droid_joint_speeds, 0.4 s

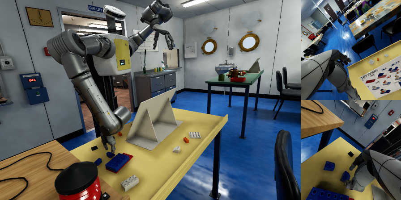R joints 46 82 -112 90 -61 55 18, 238 -491 41, -3 2 -100, -92 40 3, 20, tips 15 26 134, 17 76 135, 6 47 79, -11 43 70. L joints 122 44 -81 114 -87 78 -94, 432 -42 542, -9 5 -99, -97 21 10, 104, tips 9 10 133, 25 -112 135, 6 -113 135, -11 -113 131. Torso joints 821. Base. Camera 683 -1054 477, -32 91 -27, 95 31 -8

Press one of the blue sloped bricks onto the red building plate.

[-0.06, -0.09, 0.00, -0.11, 0.04, -0.04, -0.04, 0.77, -0.001, -0.011, 0.004, -0.002, 0.010, 0.003, 0.000, 0.000, 0.000, 0.000, 0.000, 0.000, 0.00, 0.00, 0.00, 0.00, 0.00, 0.00, 0.00, 0.00, 0.000, 0.000, 0.000, 0.000, 0.000, 0.000, 0.000, 0.000, 0.000, 0.000, 0.000, 0.000, 0.001, 0.000, 0.000, 0.000]
